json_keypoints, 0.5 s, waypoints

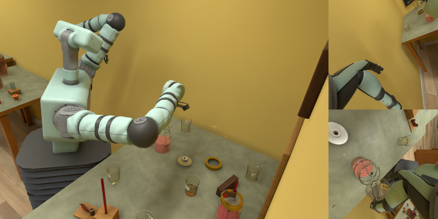R 423 -82 166, 20 72 -67, -77 -31 -56, 43, tips 13 9 104, 18 65 105, 3 65 105. L 131 434 260, 0 0 -100, -100 0 0, 81, tips 13 10 103, 18 -89 104, 3 -89 105. Camera 240 -990 759, 19 84 -51, 98 -19 5
{"right": {"points": [399.4, -168.0, 246.3, 447.2, -72.0, 183.9, 398.4, -91.4, 148.7], "thumb": [13.1, 9.1, 104.5], "index": [17.9, 64.8, 105.3], "middle": [3.2, 65.2, 105.2]}, "left": {"points": [131.6, 434.1, 380.0, 81.0, 434.0, 260.1, 181.6, 434.0, 259.8], "thumb": [12.7, 10.3, 103.3], "index": [17.8, -89.0, 104.3], "middle": [3.4, -89.5, 105.3]}}

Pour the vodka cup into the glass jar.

{"right": {"points": [409.3, -190.7, 231.0, 445.8, -84.1, 183.0, 405.5, -93.1, 157.1], "thumb": [12.7, 17.5, 104.5], "index": [17.7, 60.1, 104.8], "middle": [3.3, 61.3, 104.4]}, "left": {"points": [131.5, 434.0, 380.0, 80.9, 433.9, 260.2, 181.5, 433.7, 259.9]}}
